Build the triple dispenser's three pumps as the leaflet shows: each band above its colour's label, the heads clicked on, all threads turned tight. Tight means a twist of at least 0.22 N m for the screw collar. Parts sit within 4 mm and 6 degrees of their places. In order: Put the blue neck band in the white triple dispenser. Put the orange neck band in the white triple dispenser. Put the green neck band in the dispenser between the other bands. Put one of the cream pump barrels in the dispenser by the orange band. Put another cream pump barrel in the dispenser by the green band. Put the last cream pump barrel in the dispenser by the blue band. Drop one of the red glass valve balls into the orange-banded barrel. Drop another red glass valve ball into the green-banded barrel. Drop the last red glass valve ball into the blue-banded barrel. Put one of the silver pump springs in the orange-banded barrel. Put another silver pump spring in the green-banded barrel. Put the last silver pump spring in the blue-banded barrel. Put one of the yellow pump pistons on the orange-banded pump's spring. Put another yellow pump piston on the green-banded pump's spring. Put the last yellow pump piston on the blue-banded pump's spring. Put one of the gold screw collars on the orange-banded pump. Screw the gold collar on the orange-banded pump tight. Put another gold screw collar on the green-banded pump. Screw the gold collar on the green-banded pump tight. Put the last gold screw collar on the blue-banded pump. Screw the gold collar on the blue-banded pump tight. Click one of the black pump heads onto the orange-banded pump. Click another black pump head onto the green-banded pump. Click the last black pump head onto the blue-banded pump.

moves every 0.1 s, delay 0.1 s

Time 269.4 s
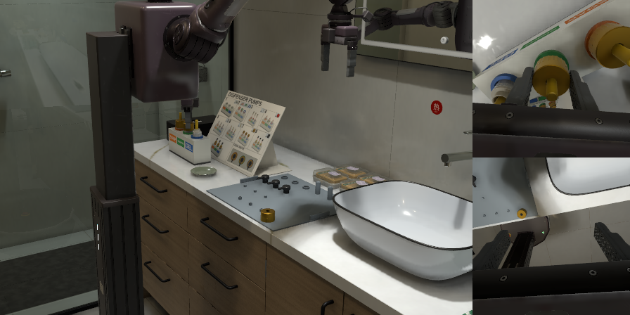C517 R571565665500600500543500410110e517488612 L451654865500600500515500599045e406549817

L499499499500552500500
L499499499500552500500
L499499500500552500500
L499499500500552500500
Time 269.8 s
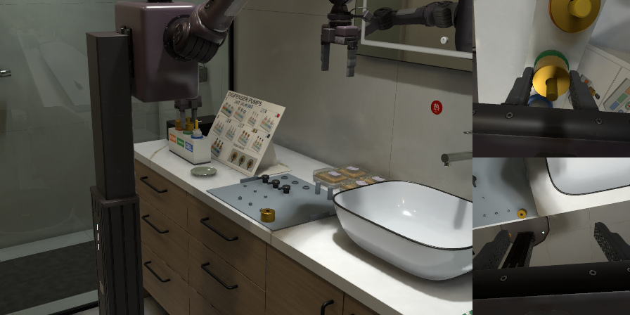C517 R571565665500600500543500410110e517488612 L451654865500600500587500549045e406549817

L499499500500552500500
L500499500501552500500
L500499500501552500500
L500499500500553500500
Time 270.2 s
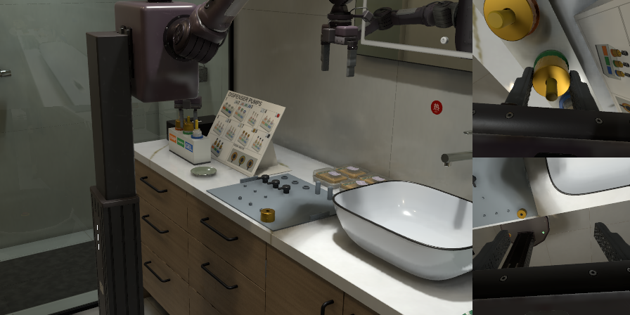C517 R571565665500600500543500410110e517488612 L451654865500600500598500482045e406548817

L500499500500553500500
L500499500501552500500
L500499500501552499500
L500499500500552499500
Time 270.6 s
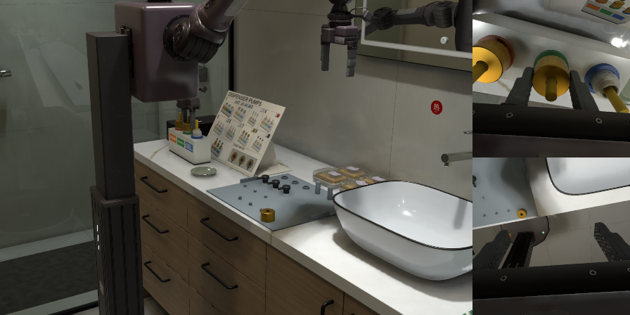C517 R571565665500600500543500410110e518488612 L451654865500600500547500412045e407548817

L500499499500552500500
L500499499500552500500
L500499499500552500500
L500499499500541500500
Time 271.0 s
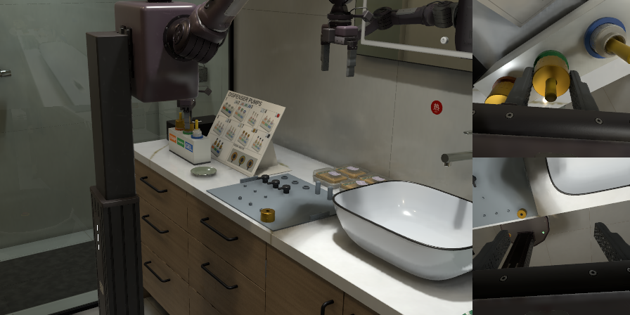C517 R571565665500600500543500410110e518488612 L451654865500600500479500402045e407548817

L500499499500520499500
hold
hold
L500499499500500500510
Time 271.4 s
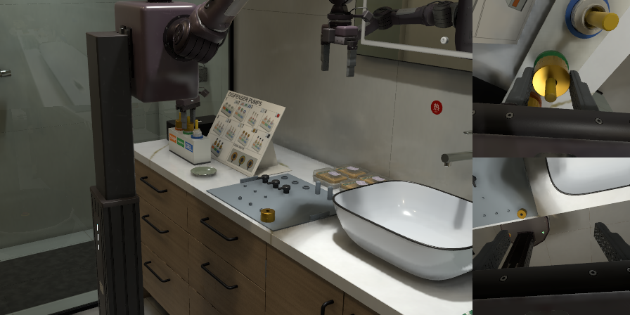C517 R571565665500600500543500410110e518488612 L451654865500600500445500417045e407548817

L500499499500500500507
hold
hold
L500499498500496500500
L499499498500477500500
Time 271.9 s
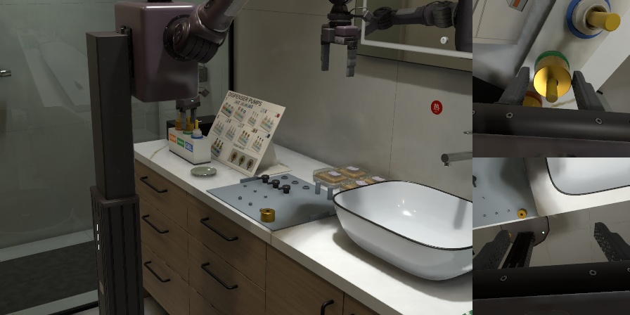C517 R572565665500600500543500410110e517488612 L451655865500600500445500416052e407548817

L499499498500458500500e503498501
L499499498500450500500
L500498499501448500500
L499499499500448500500
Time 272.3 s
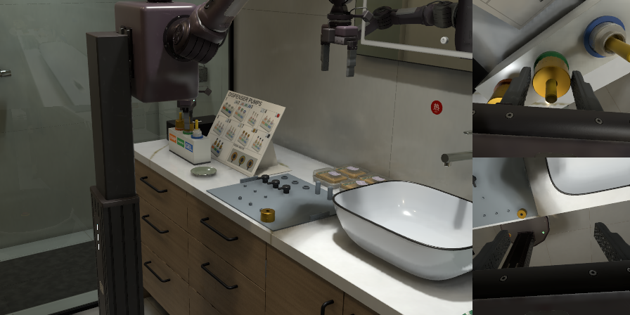C517 R571565665500600500543500410110e517489612 L451654865500600500505500400052e407548817

L499499499500448500500
L499499498500447500500
L500499498500448500500
L500498498500448500500
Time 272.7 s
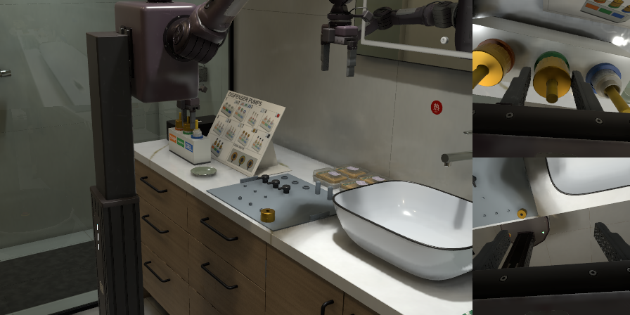C517 R571565665500600500543500410110e517489612 L451655865500600500575500434052e406548817

L500499498500448500500
L499499499500448500500
L499499499500448500500
L499499499500448500500
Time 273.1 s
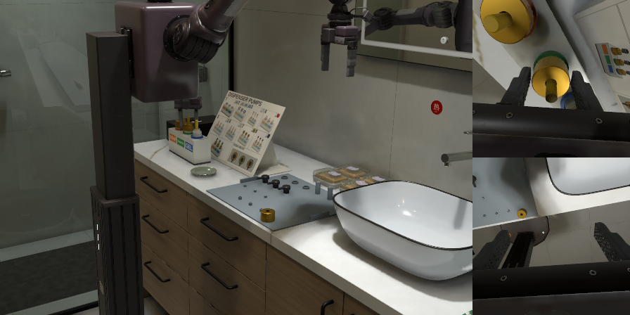C517 R571565665500600500543500410110e517489612 L451654865500600500600500508052e406549817

L500499499500448500500
L500499498500448500500
L499499498500447500500
L499498498500447500500
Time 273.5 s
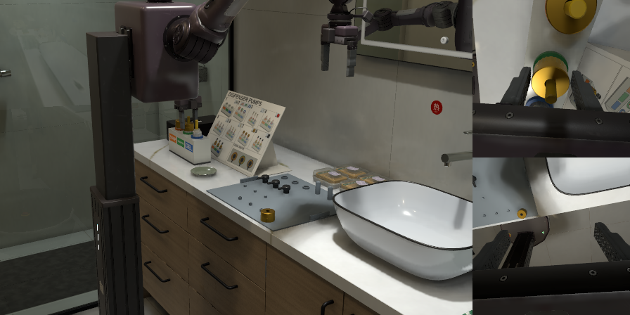C517 R571565665500600500543500410110e517489612 L451655865500600500564500577052e406550817

L500498498500448500500e503501501
L500499499500448500500
L500499499500448500500
L499499498500448500500
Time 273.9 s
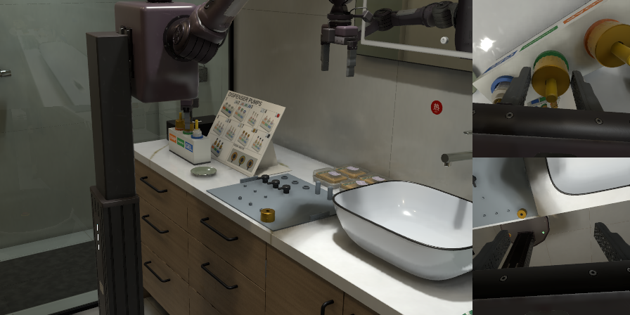C517 R571565665500600500543500410110e517489612 L451654865500600500489500599052e406550817

L499499498500448500500
L499499499500448500500
L499499499500448500500
L500498499500448500500
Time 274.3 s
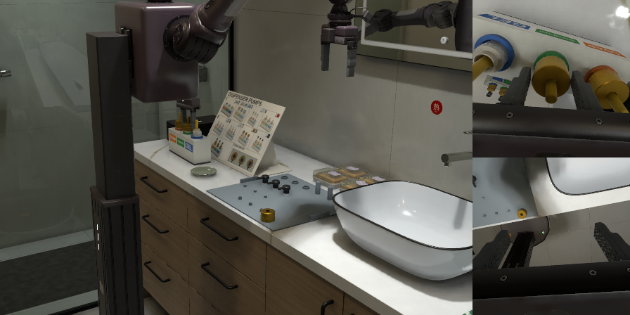C517 R571565665500600500543500410110e517489612 L451655865500600500421500561052e406551817

L500499498500447500500e504498501
L499499498500447500500
L499498499500451499500
L498499498500470500500
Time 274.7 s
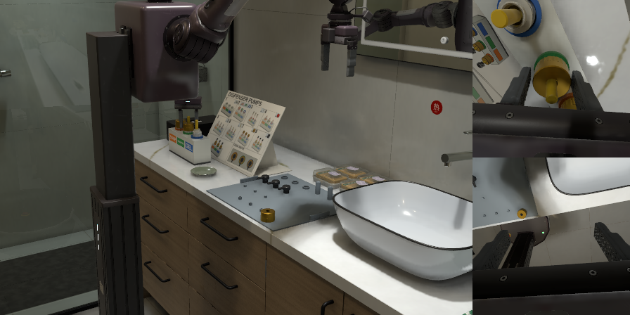C517 R572565665500600500543500410110e517488612 L451654865500600500401500486052e406550817

hold
hold
L500499499500500500488
hold
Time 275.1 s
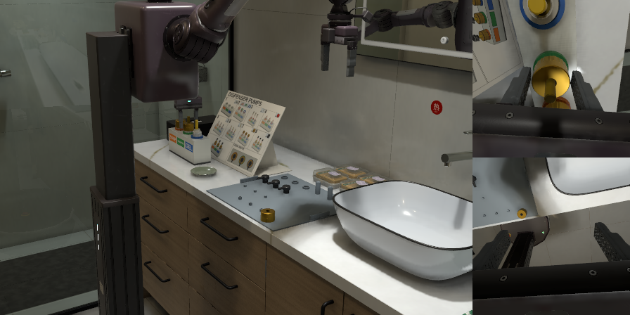C517 R571565665500600500543500410110e517488612 L451654865500600500405500469052e406550817

hold
hold
hold
hold
L500498499501504500494
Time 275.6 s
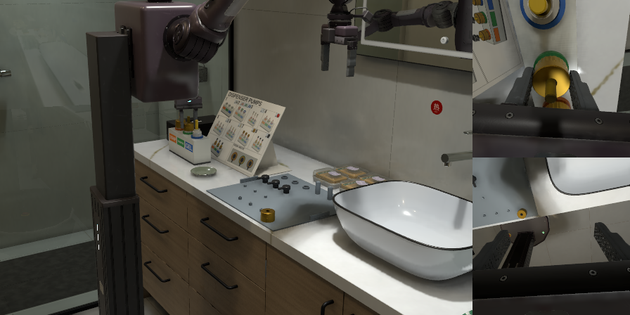C517 R571565665500600500543500410110e517488612 L451655865500600499405500469045e406551817

L500498499501522499500
L500499499500542499500
L500499499500550500500
L500499499500552499500
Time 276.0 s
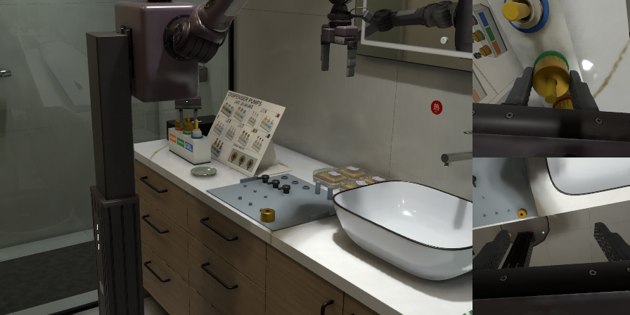C517 R571565665500600500543500410110e517488612 L451655865500600500401500512045e406551817

L500499499500552499500
L500499499500552500500
L500499499500552499500
L499499499500552499500
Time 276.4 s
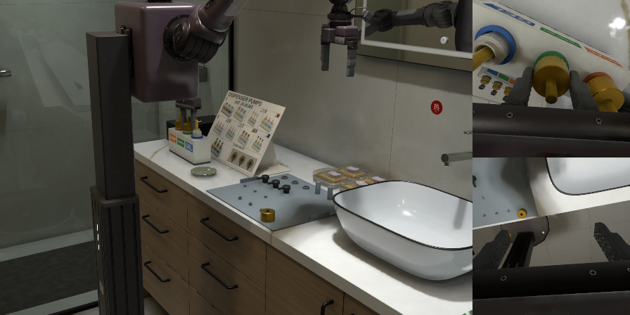C517 R571565665500600500543500410110e517488612 L451655865500600500439500579045e406550817

L499499499500553500500
L499499499500553500500
L499499499500552499500
L499499499500552500500
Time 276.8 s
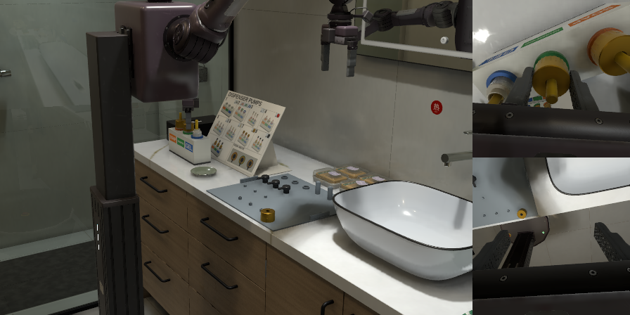C517 R571565665500600500543500410110e517488612 L451655865500600500505500600045e406550817

L499499499500552500500
L499499499500552500500
L499499499500552500500
L499499499500552500500
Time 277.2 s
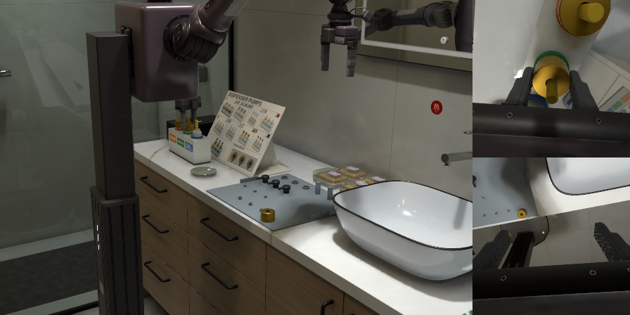C517 R571565665500600500543500410110e517488612 L451655865500600500581500558045e406550817

L500499499500552500500
L500499500500552500500
L500499500500553500500
L500499500501552500500e503496501
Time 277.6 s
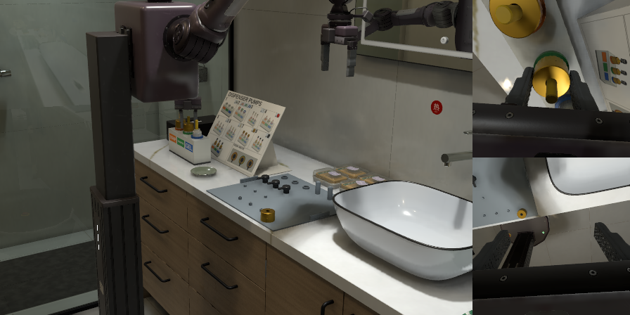C517 R571565665500600500543500410110e517488612 L451655865500600500600500492045e407550817

L500499500501552500500
L500499500500552500500
L500499499500552500500
L500499499500552499500
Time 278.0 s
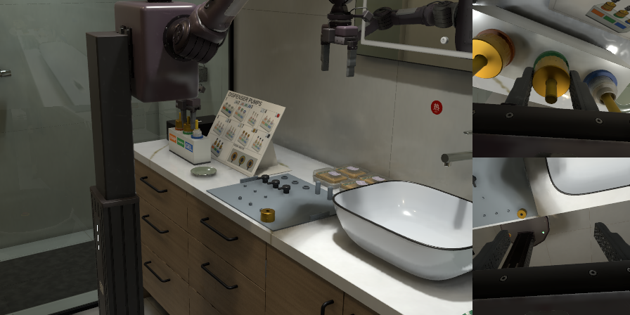C517 R571565665500600500543500410110e518488612 L451655865500600500556500417045e407548817

L500499499500553499500
L500499499500553500500
L500499499500552500500
L500499499500548500500
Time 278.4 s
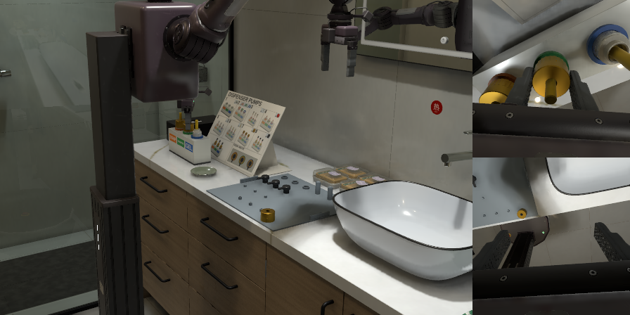C517 R571565665500600500543500410110e518488612 L451655865500600500479500402045e407548817

L500499499500530500500
L500499499500511500500
hold
hold
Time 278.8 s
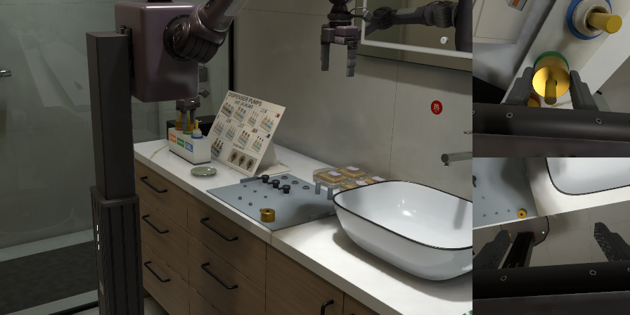C517 R571565665500600500543500410110e518488612 L451655865500600500445500416045e407548817

L500499499500499500510
L500499499500499500507
hold
hold
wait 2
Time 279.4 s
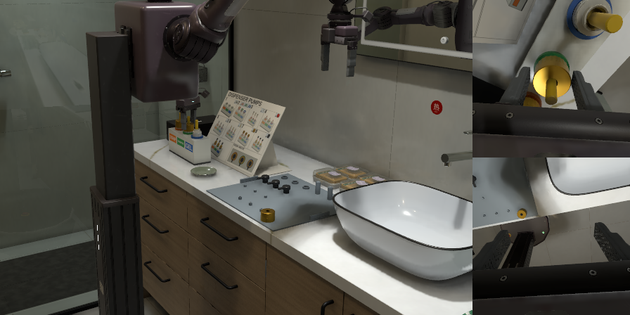C517 R571565665500600500543500410110e518488612 L451655865500600500446500416052e408548817

L499498498500497500500
L499498498500479500500
L499499498500460500500
L499499498500452500500
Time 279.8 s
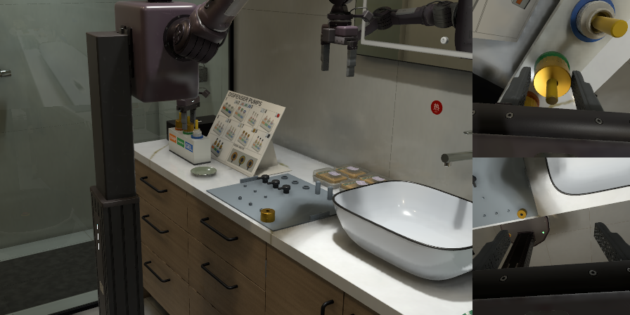C517 R571565665500600500543500410110e517488612 L451655865500600500458500409052e407548817

L500499498500450500500
L500499499500450500500
L499499499500450500500
L499499498501450500500e502498501
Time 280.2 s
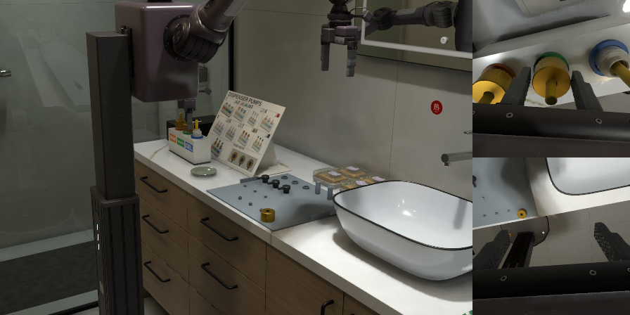C517 R571565665500600500543500410110e517488612 L451655865500600499540500408052e407549817

L499498498501450500500
L500498499500450500500
L499500498500450500500
L500499498500450500500
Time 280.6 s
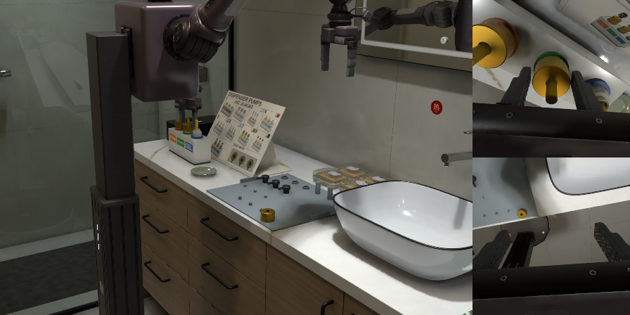C517 R571565665500600500543500410110e518488612 L451655865500600500592500462052e407549817

L499499499500450500500
L500499499500451500500
L500499499500451500500
L499499498500450500500
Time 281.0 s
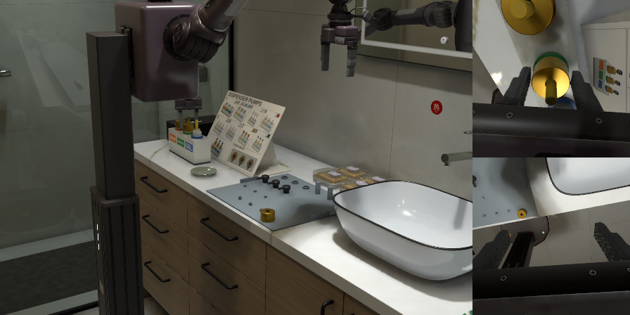C517 R571565665500600500543500410110e518488612 L451655865500600500593500536052e407550817

L499498498500450500500
L499498499500450500500
L499499499500450500500
L500499498500451500500
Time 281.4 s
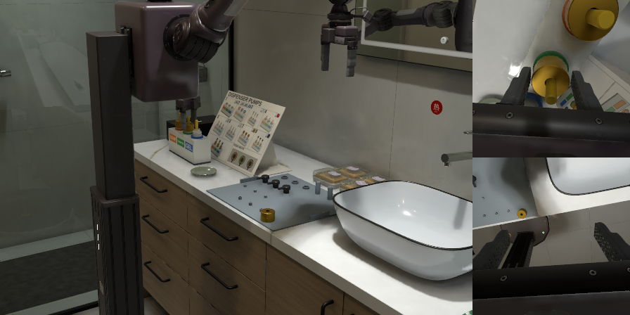C517 R571565665500600500543500410110e518488612 L451655865500600500542500591052e406550817

L500499498500454500500
L499499499500471500500
L499499499500490500500
hold
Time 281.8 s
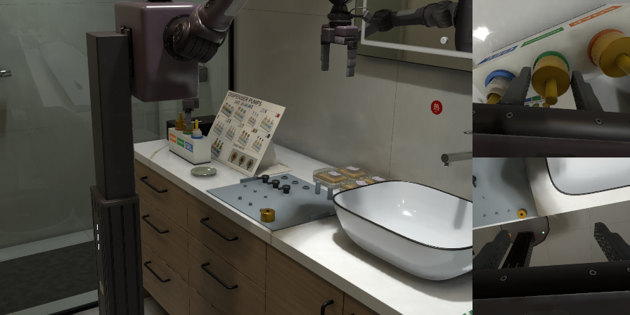C517 R571565665500600500543500410110e518488612 L451655865500600500490500599052e406551817

L500498498500500500488
hold
hold
L499499499
hold
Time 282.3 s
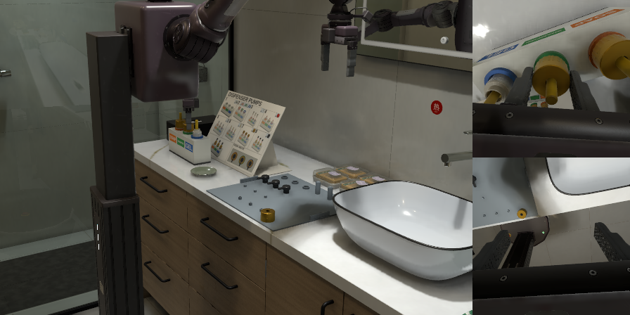C517 R571565665500600500543500410110e518488612 L451655865500600499489501599045e406551817

hold
L499499499501504500493
L499499499501523500504
L499500499501542500500
L499500499501551500500e504497502
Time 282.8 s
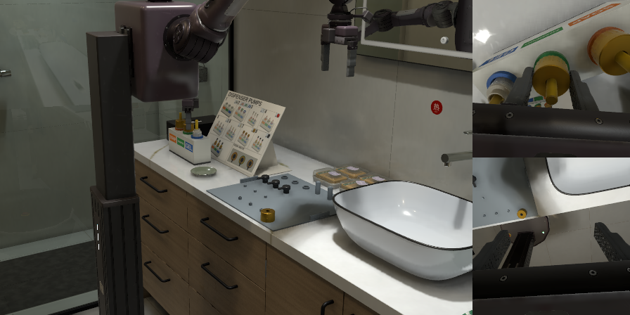C517 R571565665500600500543500410110e518488612 L451655865500600499504501600045e406551817

L499500499501553500500
L499500499501553500500
L499500499501553500500
L499500500501553499500
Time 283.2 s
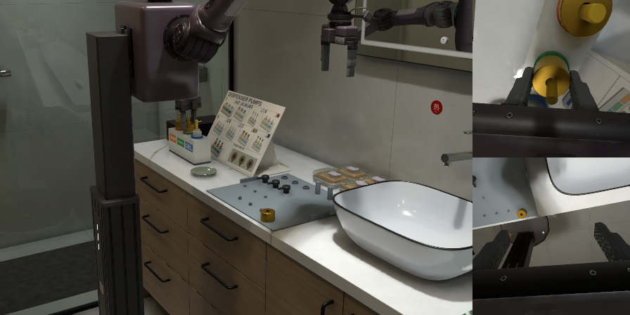C517 R571565665500600500543500410110e517488612 L451655865500600500581500559045e407549817

L500501500501553499500
L500501500501553499500
L500501500500553499500
L500501500500553500500
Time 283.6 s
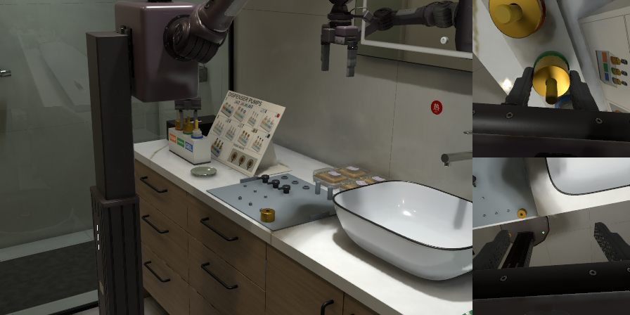C517 R571565665500600500543500410110e518488612 L451655865500600500598500482045e407549817

L500501500500549499500
L500501499500531499500
hold
hold
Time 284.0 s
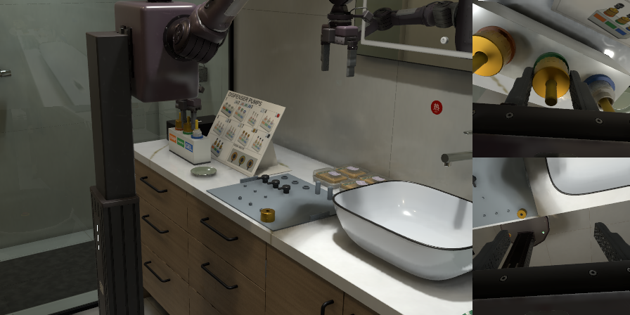C517 R572565665500600500543500410110e518488612 L451656865500600500574500433045e407549817

hold
L499500499500501500512
hold
hold
hold
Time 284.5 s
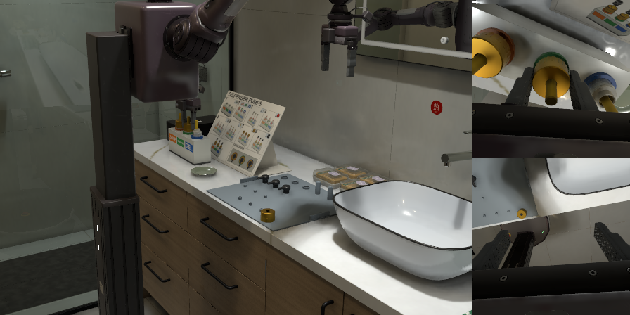C517 R571565665500600500543500410110e517488612 L451656865500600500573500432056e407549817

hold
L500499498
L500492498
L500481498
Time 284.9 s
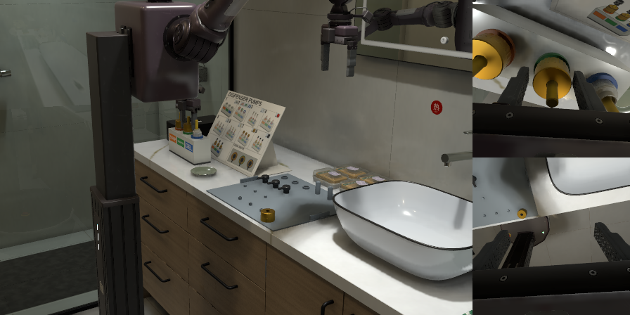C517 R571565665500600500543500410110e517488612 L451656865500600500573500432057e407549817

L500470498
L499462497500501500500
L502465492501503499506
L505478481501505499500
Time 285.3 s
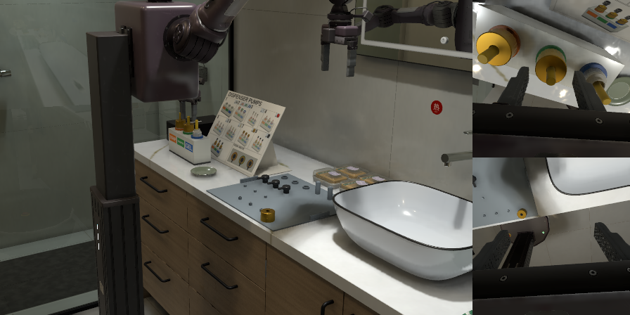C517 R571565665500600500543500410110e517488612 L451644865500600500573500431057e403545816

L509492468501506499500
L514502457501507499500
L517506450501507499500
L517507447501508498500
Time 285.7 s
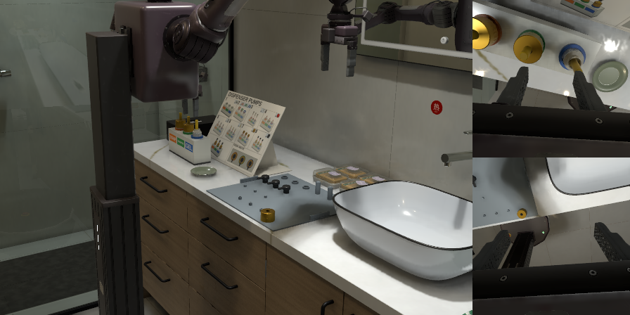C517 R571565665500600500543500410110e518488612 L455639852502600502566500425063e396542814

L517508447501508498500
L517508447501508498500
L517507447501508498500
L517508447501507498500
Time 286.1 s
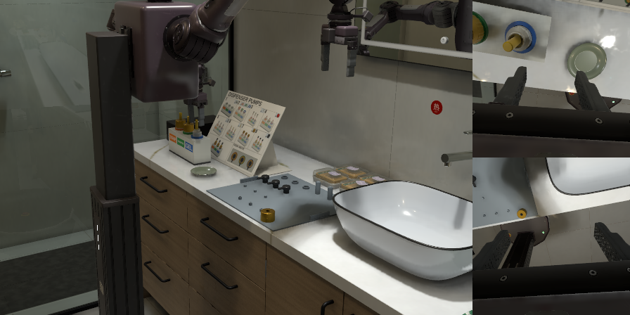C517 R571565665500600500543500410110e518488612 L464643826505600504555500417063e394542813

L517508448501507498500
L517507448501508498500
L517507447501508498500e525511509
L517508447501508498500e531513508
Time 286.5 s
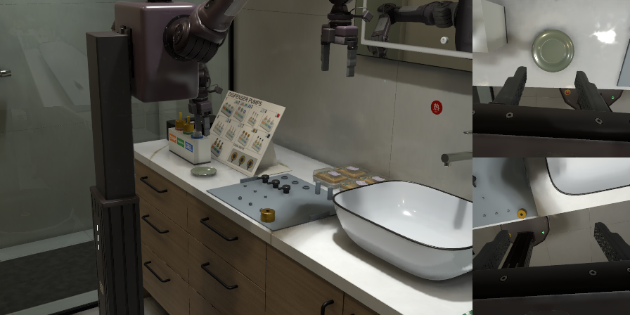C517 R572565665500600500543500410110e518488612 L471647803509600504545500411063e402546816

L519507449501508498500
L518509448500508499500
L519508449500508498500
L520508449500508498500
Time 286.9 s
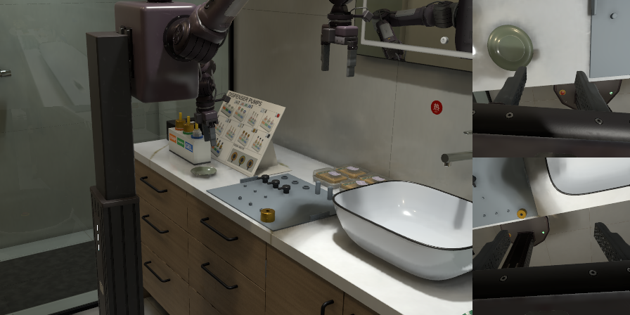C517 R572565665500600500543500410110e517488612 L478651783511599505535500406063e414552818

L521509449500508498500
L522510450501508498500
L522510450501507498500e556524484
L524509450500507497500e554521479
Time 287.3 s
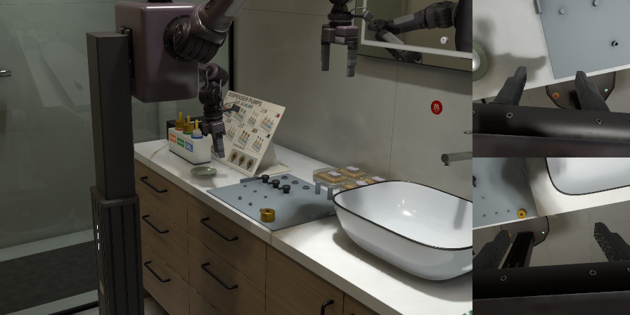C517 R572565665500600500543500410110e517488612 L489656758515599504522500402063e442566813

L525509451500508497500
L524510451500508498500
L524510451500508498500
L523509451500508498500
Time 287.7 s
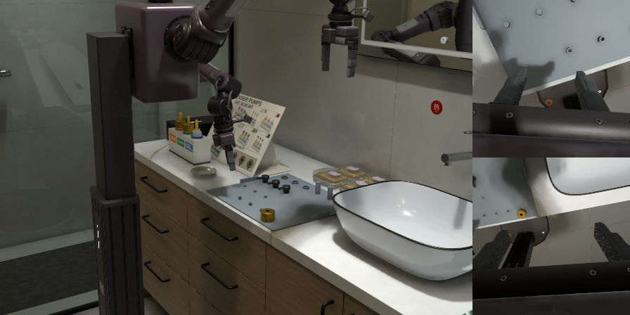C517 R572565664500600500543500410110e517489612 L500660736518598502511500401063e463575800

L524509451500508497500
L524510452500508497500
L523510452500508498500
L523510452500508498500
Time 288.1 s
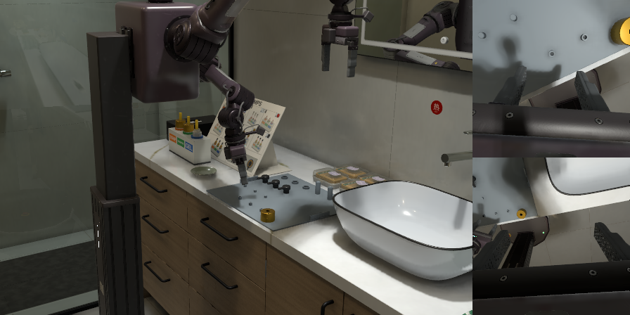C517 R572566664500600500543500410110e517489612 L511665714522598500498500400063e477581782

L523510453499508497500
L523510454499507497500
L520508460500506498500
L514505471500505498500
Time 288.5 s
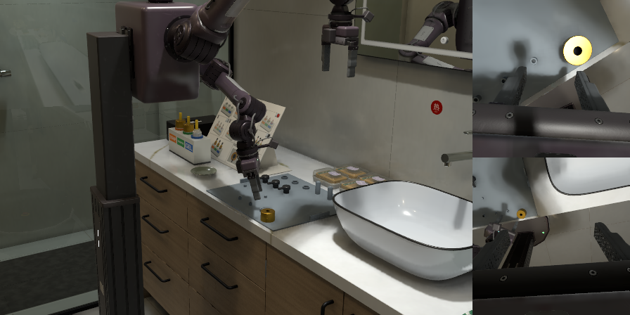C517 R572566664500600500543500410110e517489612 L522670693525597497487500401063e485583763

L507503484499503499500
L502501494
hold
hold
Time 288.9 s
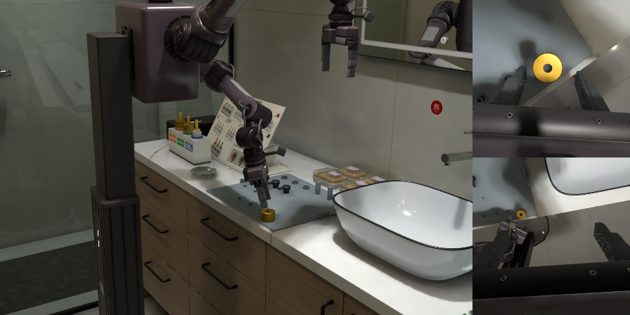C517 R572566664500600500543500410110e517488612 L525671686525597496483500401063e486583759

hold
hold
hold
L498500502
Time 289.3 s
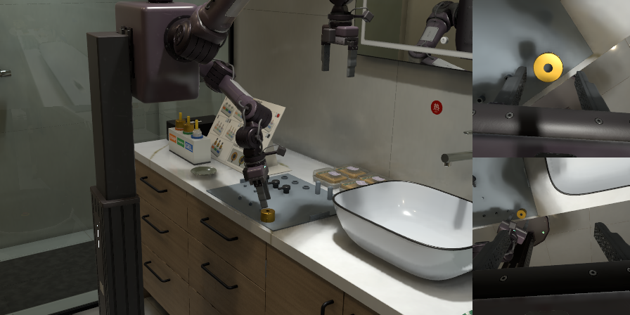C517 R572566664500600500543500410110e517489612 L525671686525597496483500401063e486583759

hold
hold
hold
hold
